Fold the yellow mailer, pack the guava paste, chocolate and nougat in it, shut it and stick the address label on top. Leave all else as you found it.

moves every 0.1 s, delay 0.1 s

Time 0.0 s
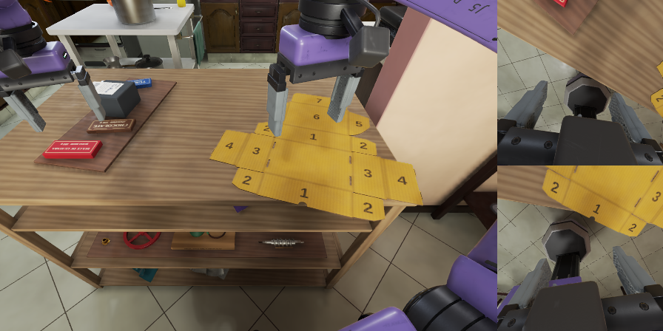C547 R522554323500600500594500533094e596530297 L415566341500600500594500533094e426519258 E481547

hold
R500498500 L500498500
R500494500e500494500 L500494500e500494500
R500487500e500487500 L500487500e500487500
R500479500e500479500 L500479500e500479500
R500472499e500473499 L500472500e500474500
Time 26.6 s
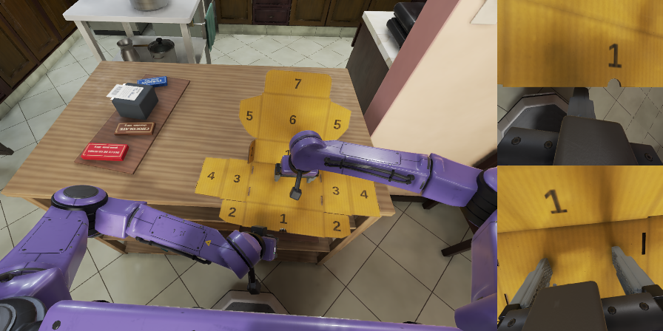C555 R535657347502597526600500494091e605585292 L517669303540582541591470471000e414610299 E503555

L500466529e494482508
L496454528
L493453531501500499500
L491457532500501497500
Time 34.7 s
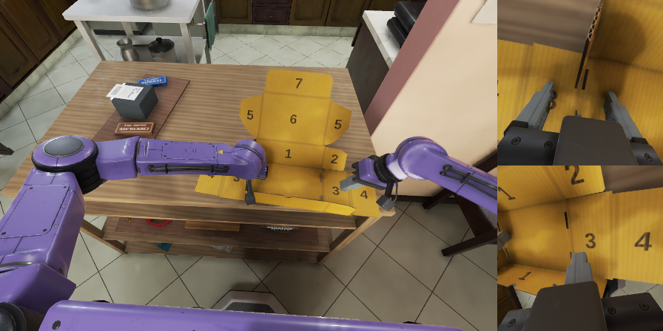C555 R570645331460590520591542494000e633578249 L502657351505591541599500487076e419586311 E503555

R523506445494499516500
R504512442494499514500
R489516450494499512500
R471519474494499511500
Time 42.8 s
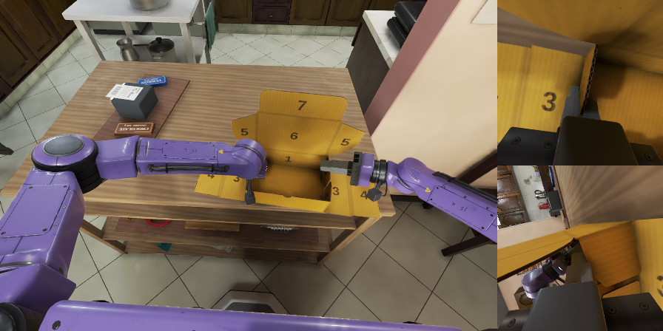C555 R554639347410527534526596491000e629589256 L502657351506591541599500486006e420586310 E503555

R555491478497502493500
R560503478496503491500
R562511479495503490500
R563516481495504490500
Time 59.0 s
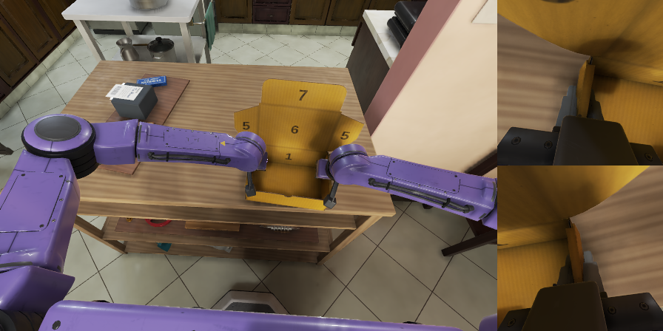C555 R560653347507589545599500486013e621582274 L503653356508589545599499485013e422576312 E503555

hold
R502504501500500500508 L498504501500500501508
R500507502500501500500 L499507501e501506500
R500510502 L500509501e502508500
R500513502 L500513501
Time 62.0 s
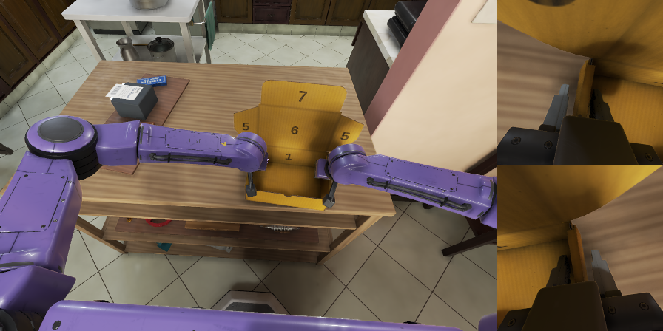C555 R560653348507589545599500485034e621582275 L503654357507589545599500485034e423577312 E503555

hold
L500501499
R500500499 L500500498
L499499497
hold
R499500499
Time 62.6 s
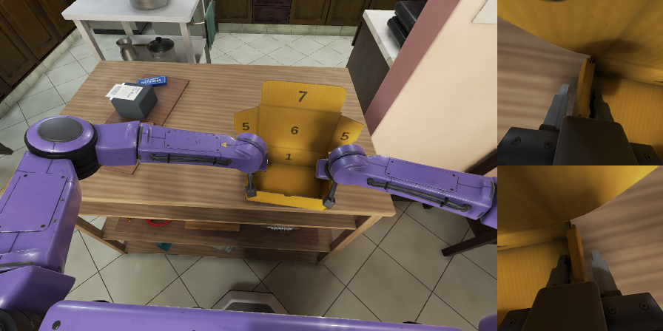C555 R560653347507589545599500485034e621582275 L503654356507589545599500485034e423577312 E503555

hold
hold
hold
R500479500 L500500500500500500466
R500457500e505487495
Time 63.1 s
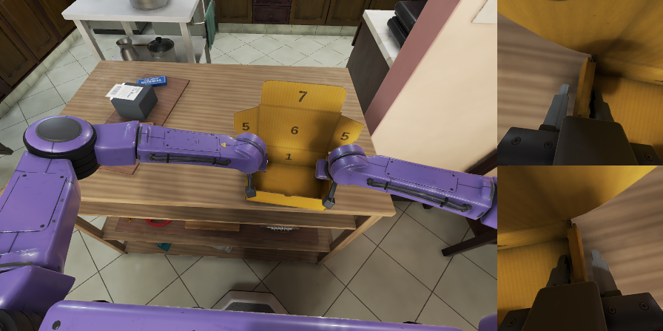C555 R559653347507589545599500485034e621581275 L503654356507589545599500485033e422576312 E503555

R500438499498500500500e506481494
R500432496496499500500
R501432490494498501500
R502434482492497501500 L498501502500501500500
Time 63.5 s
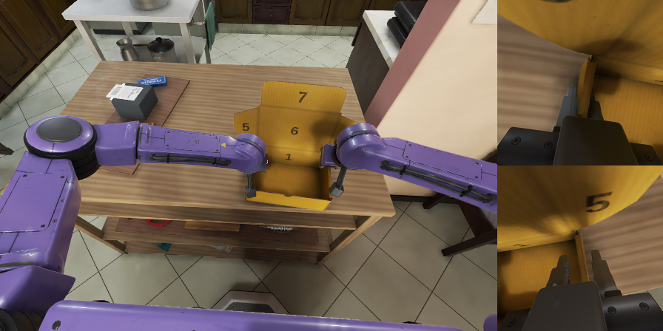C555 R560636347507590543599500486034e623577273 L503654356507589545599500485013e423577312 E503555

R503436474490496501500 L485501512500507500500
R504436469489496501500 L469500523500514500500e469503491
R503437467489496501500 L455500533500519500500e457503486
R503438467489497501500 L450500537500521500500e456504483
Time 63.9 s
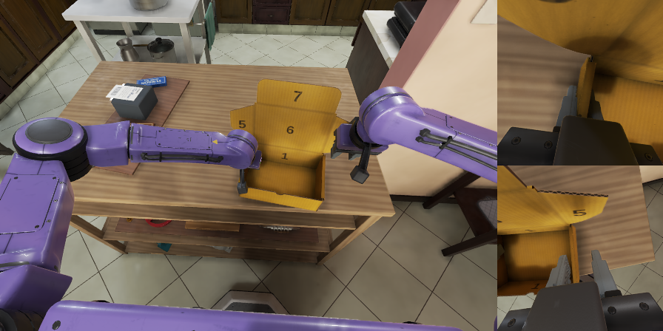C555 R560615339504594534599500490034e624568270 L497654360511589544597500477013e418576311 E503555

R503438466489497501500 L449500538500521500500e463504484
R504441468489497501500 L451500538500521500500e469504485
R503457476 L452501536500521500500e475505487
R502475486495498500500 L452501536500521500500e479507488
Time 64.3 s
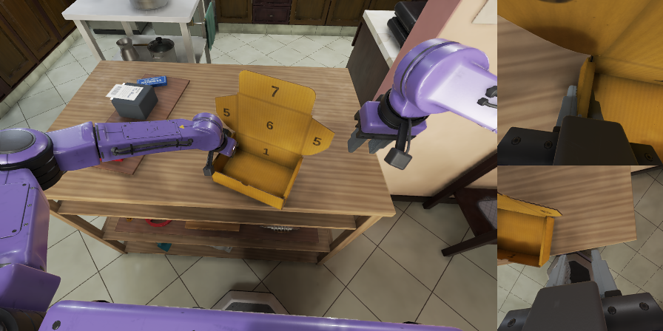C555 R562596329501597524600500493034e626560266 L482654372521589540589500454013e406577306 E503555

L453501536500522500500
L454501535501522500500
L455501533501522500500
L457501530500521500500
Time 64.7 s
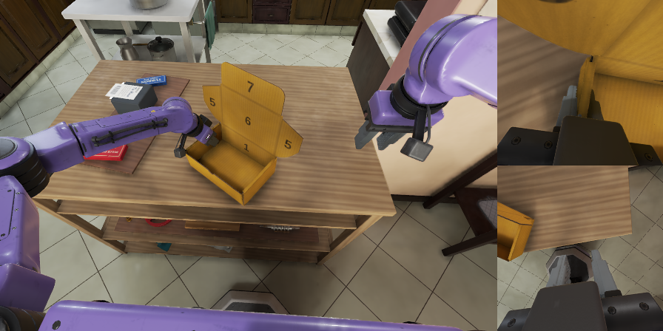C555 R562591326501598521600500494034e626558265 L468653383530589534575500434013e400579302 E503555

L468500522500516500500
L480501514500510500521
hold
hold
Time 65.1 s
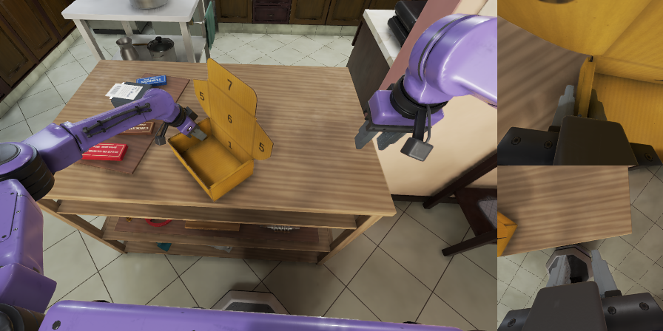C555 R562591326501598521600500494034e626558265 L458653389536589529563499423033e400582302 E503555

L499500501
hold
hold
hold
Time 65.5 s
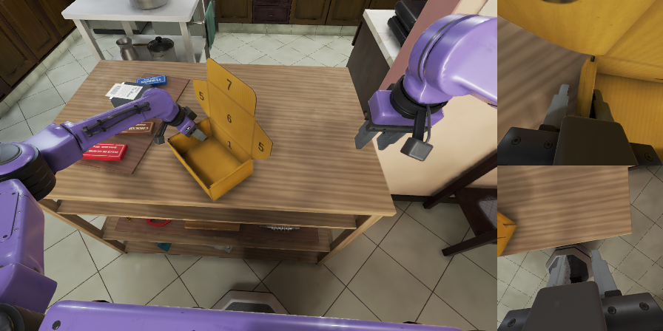C555 R562591326501598521600500494034e626558265 L457653390536589528563499422034e401582302 E503555

hold
L500477500e495492497
L500454499e492483497
L500435496e488474495
L502433487500499501500e484471491
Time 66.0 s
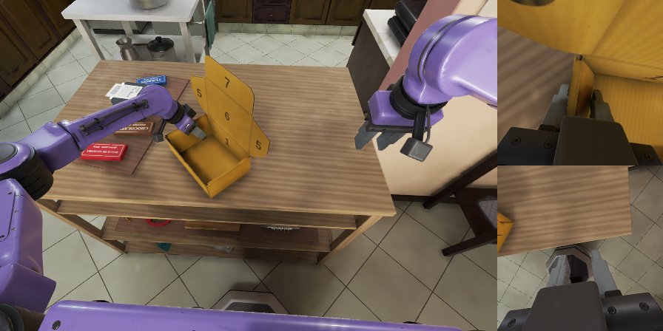C555 R562591326501598521600500494034e626558265 L457648390536589529563500422034e399581301 E503555

L503447469498493502500e477471483
L505466450495485503500e473475479
L506483435493479503500e470480474
L506492427492476503500
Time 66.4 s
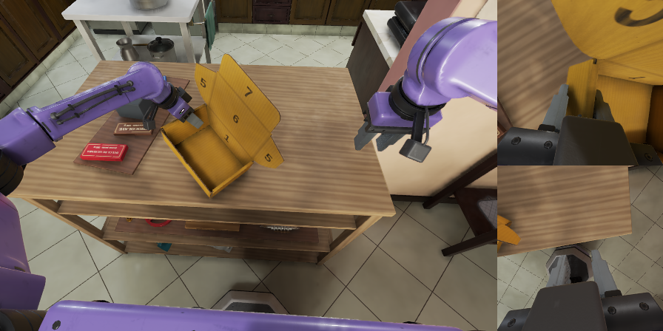C555 R562592326501598521600500494034e626558265 L458631383532590530567500426035e393572297 E503555

L507496424492475503500
L507497424492475503500
L507498424492475503500e485488481
L507497424492475504500e489489485
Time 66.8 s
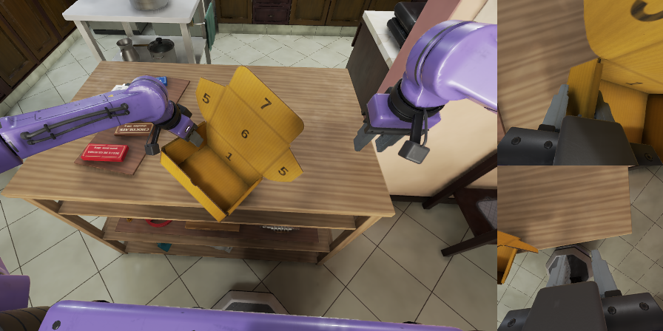C555 R562592326501598521600500494034e626558265 L460629360521593530585498447035e385567290 E503555

L507498424492475504500e493489489
L507497424492475504500e496488493
L507497424491475503500
L506497427492476503500
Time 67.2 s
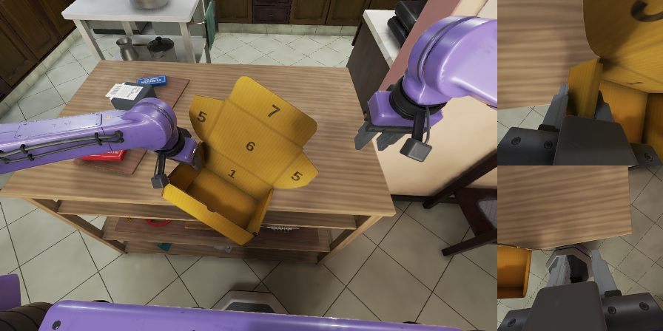C555 R562591326501598521600500494034e626558265 L462627334508596526597499475035e382562285 E503555

L504499446494482502500
L502500468496490502500
hold
hold
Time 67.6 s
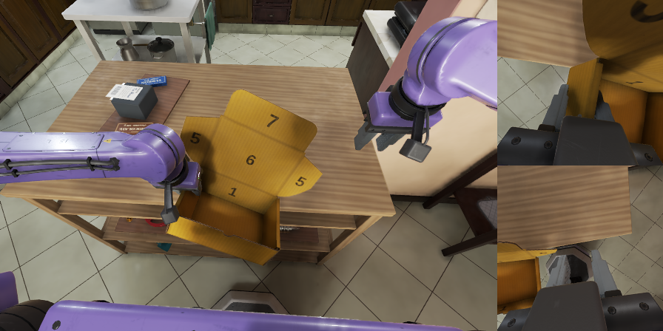C555 R562591326501598521600500494034e626558265 L464627318502597522600500493035e383559285 E503555

L500500499
hold
L500499500500500499490
L500500500500500499490
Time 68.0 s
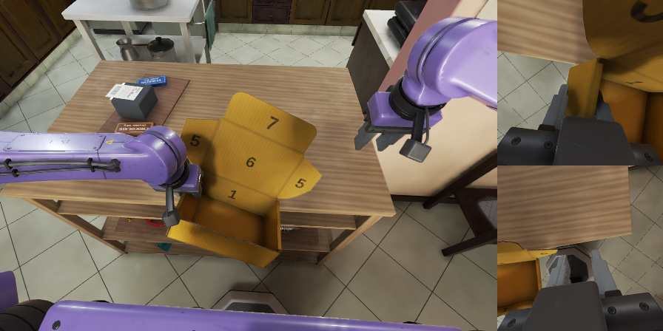C555 R562591326501598521600500494034e626558265 L464627317501598521600501494035e383558285 E503555

L500500500500500499490
L500500500500500500474
hold
hold
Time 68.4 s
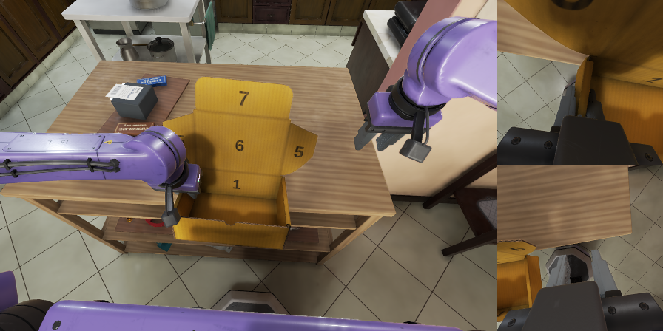C555 R562591326501598521600500494034e626558265 L464627317501598521600500494014e383558285 E503555

hold
hold
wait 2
L498500509501502499500
L495500525502507498500
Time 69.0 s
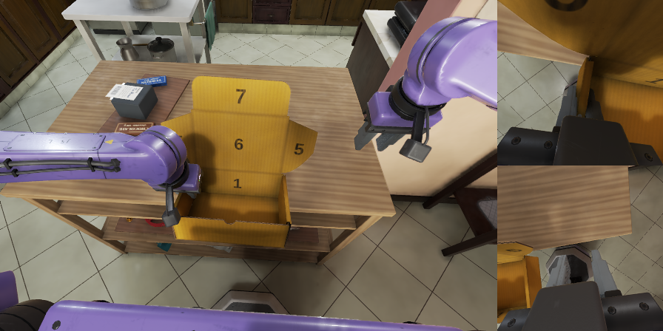C555 R562591326501598521600500494034e626558265 L464627317501598521600501494013e383558285 E503555

L491501541504511497500e493512494
L488501552505514497500e493515495
L486502555505515497500
L486501556506515497500
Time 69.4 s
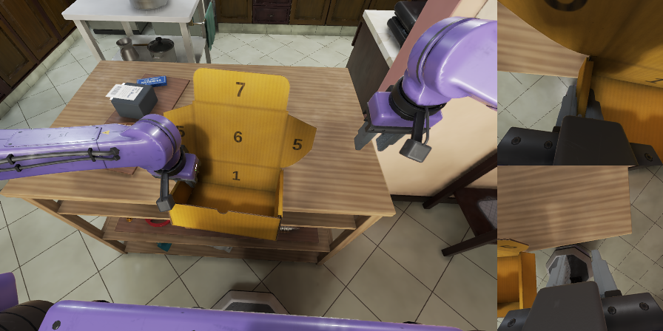C555 R562591326501598521600500494034e626558265 L462627327505597523599499484013e382561284 E503555

L487501556506515497500
L487501557506515497500
L487501557506516497500e503511506
L487501557506516497500
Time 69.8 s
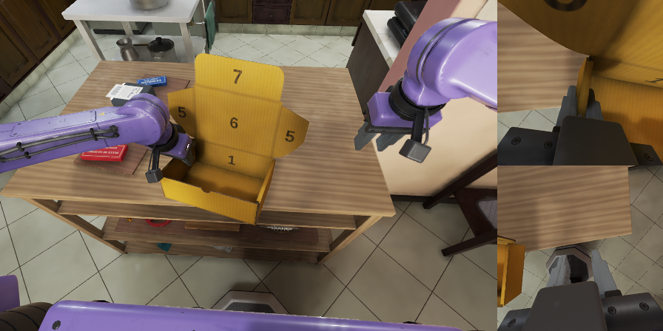C555 R562592326501598521600500494034e626558265 L457628345512596527595497468013e381564285 E503555

L487501556506515497500
L487501556506515497500
L489503556506515497500
L492507556506515497500
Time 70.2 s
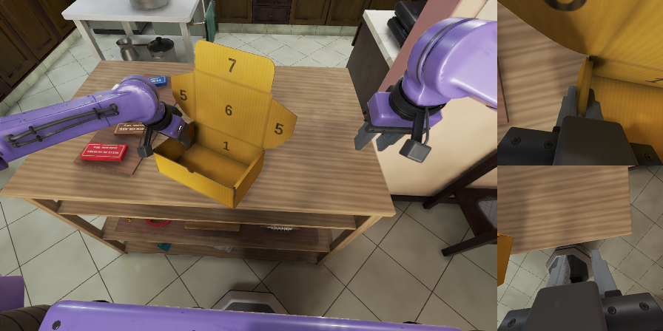C555 R562592326501598521600500494034e626558265 L453628363520593530587497452013e383567288 E503555

L498515554506515497500e521516523
L505523549506515497500e524520525
L513532542506516497500e526525523
L519538535506516497500
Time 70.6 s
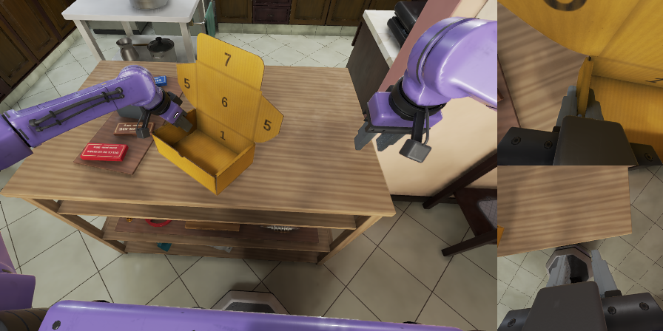C555 R562591326501598521600500494034e626558265 L452632380527591531578498437013e390571294 E503555

L519535525505513497500
L514523515
hold
hold
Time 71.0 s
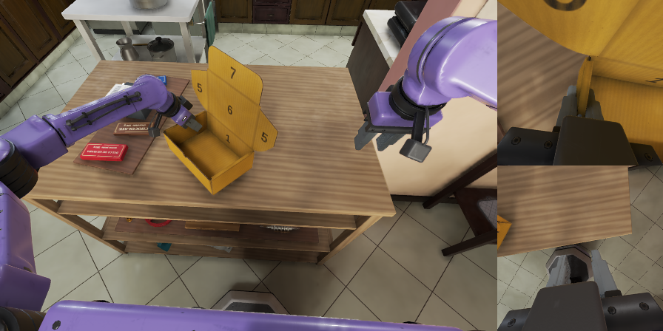C555 R562591326501598521600500494034e626558265 L457643389534589531568500426013e397578300 E503555

hold
L501500499
L501502500
L501512500
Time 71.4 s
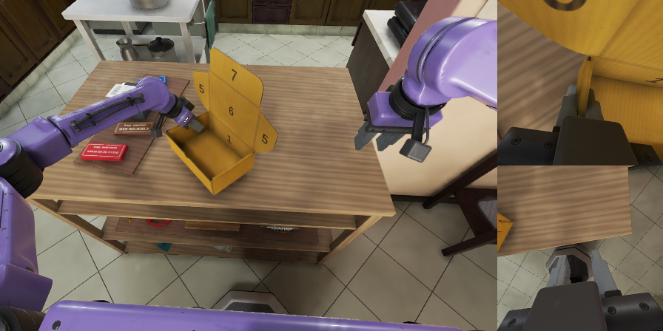C555 R562591326501598521600500494034e626558265 L457644390535588532567500426013e398578301 E503555

L500522500
L500526499
L500524499500500500500
L500516500
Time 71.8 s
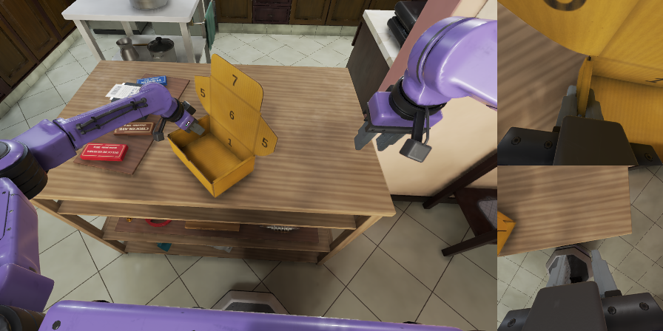C555 R562591326501598521600500494034e626558265 L458649390535588531567500426013e399580302 E503555

L500514499500500501540
L500513500499500502540
L500512500498500503539
hold
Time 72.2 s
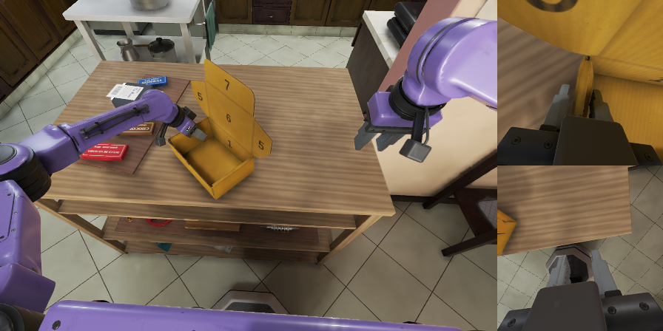C555 R562591327501598521600500494034e626558265 L458653390536588532567499425048e399582302 E503555

hold
hold
hold
L500500501
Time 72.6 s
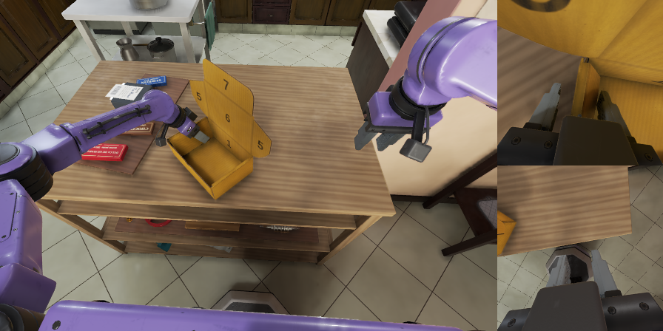C555 R562591327501598521600500494034e626558265 L458653390535588531567500426056e400582302 E503555

hold
hold
hold
hold
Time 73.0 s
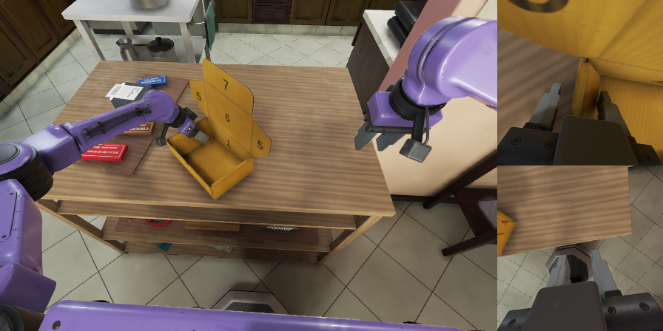C555 R562591326501598521600500494034e626558265 L458653390535588531567500426056e400582302 E503555

hold
L500477500e494494496
L500454499
L500435496
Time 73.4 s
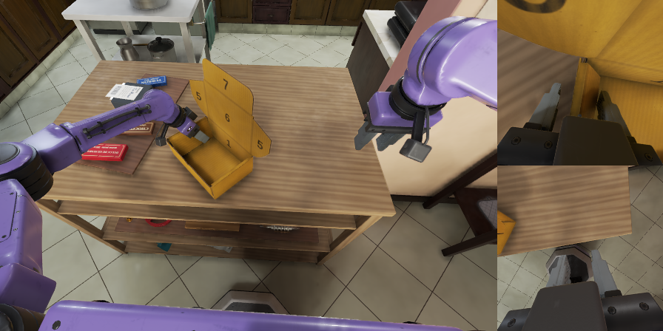C555 R562591326501598521600500494034e626558265 L458653390535589531567500425056e400582302 E503555

R500500499 L501433487500499500500
L503448469498493501500e478472484
L504467450495486502500e474477479
L505484434493480503500e472482475
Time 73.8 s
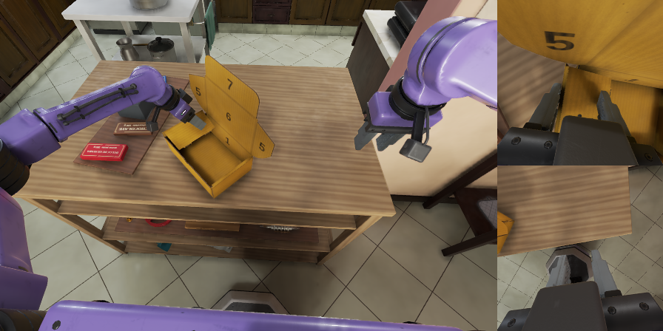C555 R562591326501598521600500494034e626558265 L458633387534588532568500427056e395573299 E503555

L506492427492478504500
L507496425492477504500
L507498424491477504500
L507498424491476503500e487488483
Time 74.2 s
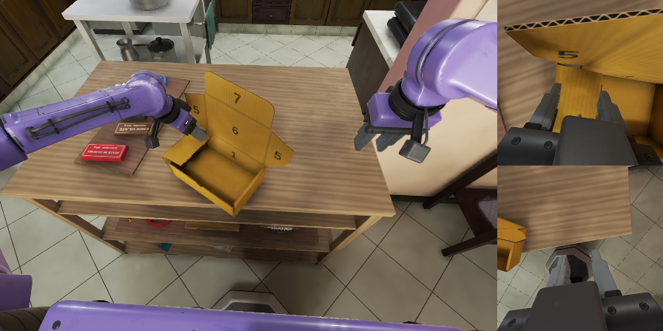C555 R562592326501598521600500494034e626558265 L460629366524592532583498444056e386567291 E503555

L506498424491476503500e491488486
L506498424491476504500e492491489
L506498424491476504500
L506498424491477504500
